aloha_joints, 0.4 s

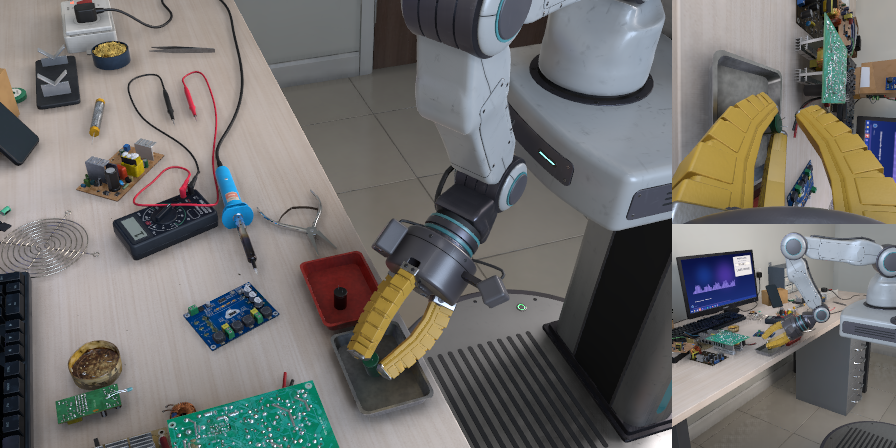R joints -31 75 135 -91 90, 441 234 36, 74 45 -49, 42 26 87, 22. Torso joints 502. Camera 631 697 645, -24 -72 -65, -95 31 0
[-0.549, 1.310, 2.354, -1.580, 1.568, 0.22, 0.502]

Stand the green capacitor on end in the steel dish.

[-0.546, 1.230, 2.377, -1.404, 1.568, 0.19, 0.502]
